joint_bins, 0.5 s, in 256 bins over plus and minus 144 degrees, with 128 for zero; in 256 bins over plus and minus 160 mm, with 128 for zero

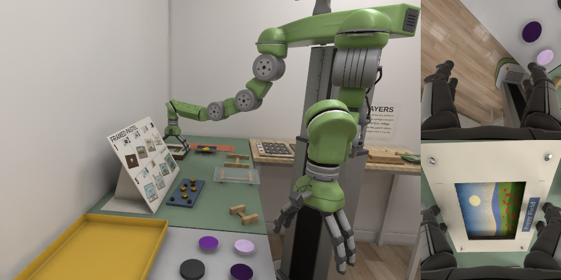R joints 61 30 25 39 142 115 -64, 351 -677 27, 1 1 -100, -82 57 0, 126, tips 18 -91 135, 18 92 135, -18 91 136, -18 -91 135. L joints 31 -27 87 53 61 -148 130, 411 392 139, 0 0 -100, 17 -98 0, 126, tips 18 74 147, 18 -74 147, -18 -74 147, -18 74 147. Torso joints 720. Base. Camera 823 708 478, -44 -86 -26, -89 45 4

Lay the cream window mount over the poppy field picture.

128 129 126 127 129 125 129 255 128 128 128 128 128 128 128 128 128 128 128 128 128 128 128 128 128 128 128 255 128 128 128 128 128 128 128 128 128 128 128 128 128 128 128 128
